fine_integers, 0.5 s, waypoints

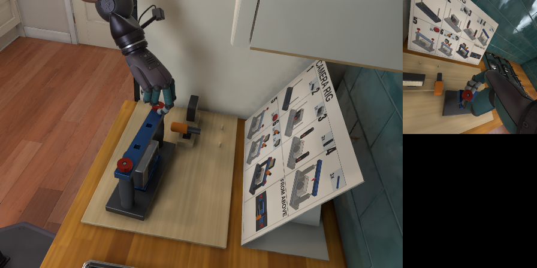R 500 291 164, 0 1 -100, 94 -34 -1, 21, tips 16 28 124, 24 64 125, 6 63 125, -10 43 56, -22 42 51. Camera 753 -267 643, -18 72 -68, 94 33 10
50025,29127,16424,-25662,-17939,-53,2081,1604,2784,12401,2419,6381,12548,584,6349,12466,-1014,4308,5594,-2185,4154,5077

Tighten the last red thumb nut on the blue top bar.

50005,29229,16570,-30900,-5238,-36,592,1778,4097,12092,2224,5381,12247,585,5879,12290,-1066,4272,5548,-2143,4151,5072
